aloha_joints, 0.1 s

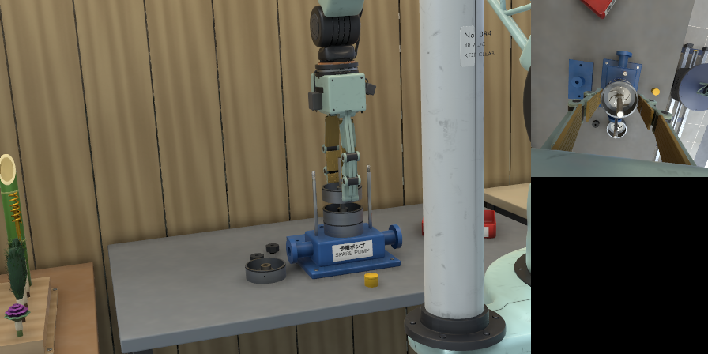R joints 0 46 94 0 40 -90, 861 1 174, -1 0 -100, -100 0 1, 85. Torso joints 164. Camera -583 512 536, 95 -23 -21, -24 -97 -6
[-0.001, 0.809, 1.648, 0.003, 0.694, -1.574, 0.48, 0.164]

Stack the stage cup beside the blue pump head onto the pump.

[0.000, 0.826, 1.660, 0.002, 0.657, -1.575, 0.43, 0.164]
